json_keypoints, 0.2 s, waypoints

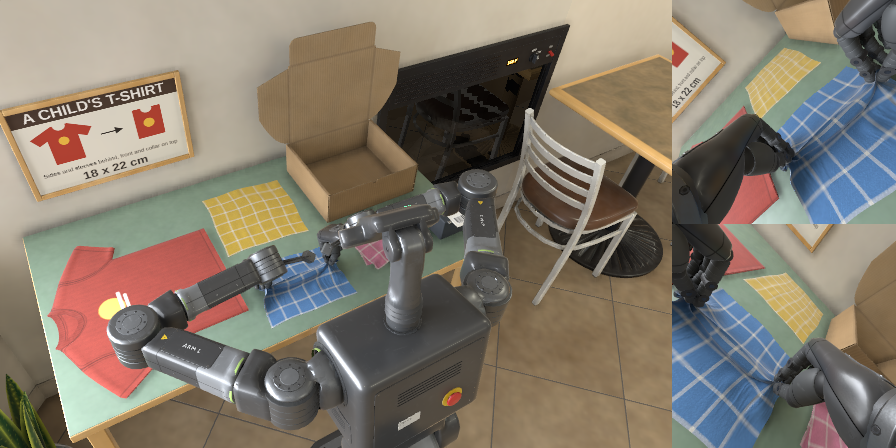R 461 -91 45, -1 0 -100, 98 19 -1, 0, tips 15 37 125, 21 49 125, 4 50 125, -13 47 122, -28 49 110. L 460 94 46, -1 0 -100, -98 19 1, 0, tips 14 -47 124, 22 -52 126, 3 -45 124, -13 -47 122, -28 -49 109. Base. Camera -365 417 1157, 60 -38 -71, -50 -87 4
{"right": {"points": [462.1, -90.9, 164.8, 451.3, -93.0, 44.9, 470.9, -89.3, 44.7], "thumb": [15.5, 36.7, 124.8], "index": [21.0, 49.3, 125.3], "middle": [4.3, 50.4, 125.1], "ring": [-12.6, 47.3, 121.7], "little": [-27.6, 49.0, 109.5]}, "left": {"points": [461.0, 93.7, 165.5, 450.0, 95.7, 45.6, 469.7, 91.9, 45.4], "thumb": [14.1, -47.5, 124.0], "index": [22.4, -51.7, 126.1], "middle": [3.0, -44.7, 123.8], "ring": [-12.6, -46.7, 122.0], "little": [-27.5, -49.0, 109.3]}, "base": [0.0, 0.0, 0.000]}

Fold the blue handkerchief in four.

{"right": {"points": [459.9, -91.1, 183.7, 446.9, -93.8, 64.0, 466.6, -90.0, 63.5], "thumb": [18.5, 67.3, 110.6], "index": [19.2, 32.7, 118.1], "middle": [4.8, 42.5, 121.1], "ring": [-12.6, 47.8, 121.7], "little": [-27.5, 49.0, 109.5]}, "left": {"points": [459.1, 92.8, 184.4, 445.6, 95.1, 64.7, 465.3, 91.3, 64.1], "thumb": [18.7, -74.5, 110.0], "index": [19.3, -31.7, 116.8], "middle": [4.5, -39.1, 120.5], "ring": [-12.6, -47.5, 122.0], "little": [-27.0, -49.3, 109.2]}, "base": [-0.1, -0.1, 0.000]}
